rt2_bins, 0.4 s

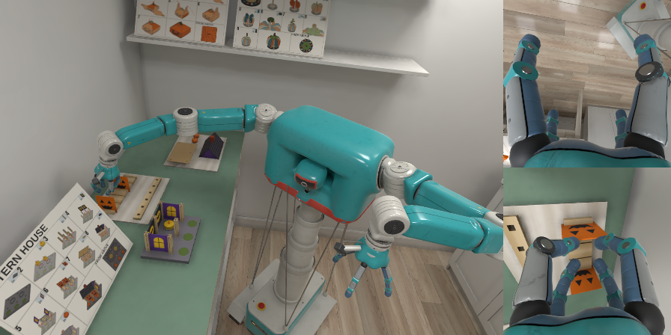R 599 -581 129, 15 -18 -97, -17 -97 16, 30, tips 0 -22 123, 22 0 123, 0 22 124, -22 0 123. L 385 327 265, 0 0 -100, 0 -100 0, 126, tips 0 73 123, 73 0 123, 0 -73 123, -73 0 123. Base. Camera 996 383 934, -66 -48 -58, -64 76 10

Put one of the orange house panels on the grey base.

0 129 126 116 127 128 128 194 128 128 128 128 128 128 128 128 128 128 128 128 128 128 128 128 128 128 0 128 128 128 128 128 128 128 128 128 128 128 128 128 128 128
